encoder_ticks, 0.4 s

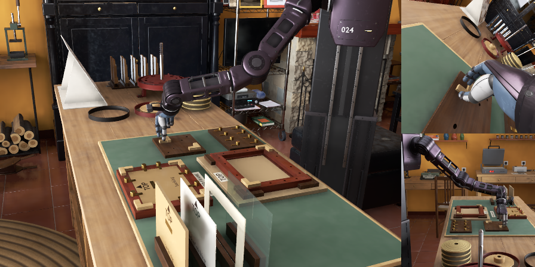R joints 39 21 78 49 -72 -73 85, 281 -596 49, 0 0 -100, -82 -57 0, 23, tips 13 22 105, 20 57 106, 5 57 105, -8 34 55, -18 33 50. Torso joints 852. Base. Camera 1566 -136 568, -91 -23 -35, -25 97 2
2490,2282,2941,2603,1223,1223,3014,23,13,22,105,20,57,106,5,57,105,-8,34,55,-18,33,50,852,0,0,2048

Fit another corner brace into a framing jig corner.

2486,2286,2939,2583,1224,1231,3025,23,13,21,105,20,57,106,5,57,105,-8,34,56,-18,33,49,852,0,0,2048
